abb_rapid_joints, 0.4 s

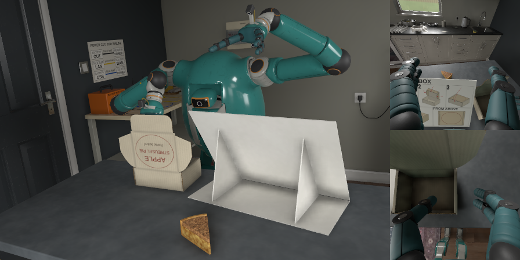R joints 77 31 -46 106 44 -102 155, 534 -20 131, 52 8 -85, 13 -99 -1, 70, tips 0 -44 145, 12 43 147, -12 43 147. L joints 50 91 3 120 -112 64 -47, 529 338 434, 94 -13 -31, -13 -99 2, 126, tips 0 75 145, 12 -74 147, -12 -74 147. Torso joints 468. Base. Camera 1445 751 471, -82 -51 -26, -51 86 -9
T_ROB_R: MoveAbsJ [77.2,30.8,-46.0,105.7,44.4,-101.9,154.5], vmax, fine, tool0;
T_ROB_R: g_MoveTo 70.2;
T_ROB_R: Set_thumb [0.0,-43.9,145.3];
T_ROB_R: Set_index [11.5,43.4,146.6];
T_ROB_R: Set_middle [-11.5,43.4,146.6];
T_ROB_L: MoveAbsJ [49.7,91.2,3.2,119.9,-111.5,64.2,-47.3], vmax, fine, tool0;
T_ROB_L: g_MoveTo 126.1;
T_ROB_L: Set_thumb [0.0,75.2,145.4];
T_ROB_L: Set_index [11.5,-74.1,146.5];
T_ROB_L: Set_middle [-11.5,-74.1,146.5];
Set_torso [467.6];
Set_base [0.0,0.0,0.0];

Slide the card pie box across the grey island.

T_ROB_R: MoveAbsJ [79.1,27.1,-47.2,100.0,43.5,-103.2,156.4], vmax, fine, tool0;
T_ROB_R: g_MoveTo 56.7;
T_ROB_R: Set_thumb [0.0,-41.1,145.5];
T_ROB_R: Set_index [11.5,39.9,146.6];
T_ROB_R: Set_middle [-11.5,39.9,146.6];
T_ROB_L: MoveAbsJ [49.5,91.2,3.3,119.9,-111.5,64.1,-47.4], vmax, fine, tool0;
